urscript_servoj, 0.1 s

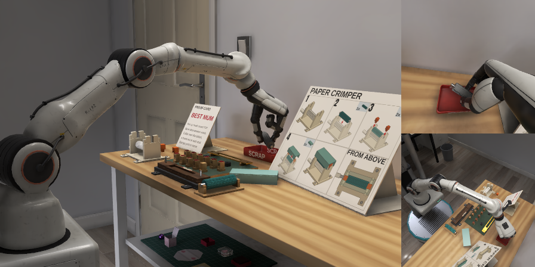R joints -13 49 47 -32 56 33, 901 181 74, 8 20 -98, 92 -38 0, 11, tips 22 44 177, 22 87 178, 9 64 89, -15 61 79, -31 60 72. Torso joints 345. Camera -122 -1044 365, 51 84 -17, 85 -52 -1
servoj([-0.2317, 0.8610, 0.8261, -0.5514, 0.9712, 0.5675])
rq_move(235)
set_thumb([0.022, 0.044, 0.177])
set_index([0.022, 0.087, 0.178])
set_middle([0.009, 0.064, 0.089])
set_ring([-0.015, 0.061, 0.079])
set_little([-0.031, 0.060, 0.072])
set_torso([0.345])

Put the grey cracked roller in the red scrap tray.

servoj([-0.2335, 0.8527, 0.8434, -0.5575, 0.9549, 0.5846])
rq_move(255)
set_thumb([0.024, 0.060, 0.173])
set_index([0.024, 0.074, 0.174])
set_little([-0.030, 0.060, 0.072])
